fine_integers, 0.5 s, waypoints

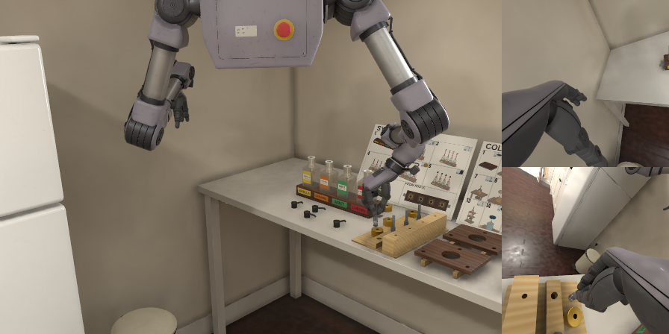R 199 -324 108, 0 -1 -100, -12 99 -1, 0, tips 15 36 124, 21 51 126, 5 51 125, -12 41 57, -27 39 53. L 430 331 356, 0 0 -100, -100 0 0, 96, tips 15 12 123, 26 -105 124, 5 -106 125, -16 -106 122, -40 -102 103. Base. Camera -1281 -78 703, 95 9 -29, 8 -100 -4
19851,-32428,10805,-1839,31357,-86,0,1531,3618,12372,2072,5087,12554,500,5097,12538,-1158,4104,5703,-2736,3857,5328,42989,33054,35553,22214,-22213,0,9600,1502,1201,12308,2592,-10544,12443,500,-10621,12530,-1612,-10634,12168,-3973,-10204,10318,0,0,0

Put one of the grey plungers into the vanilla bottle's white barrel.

31273,-27508,14548,1711,31384,-7,0,1616,4745,11997,1979,4451,12314,500,4453,12219,-1166,4275,5552,-2733,3944,5150,43014,33073,35576,22216,-22215,0,9600,1500,1195,12310,2592,-10540,12445,500,-10617,12531,-1612,-10633,12168,-3972,-10201,10319,3,6,-1
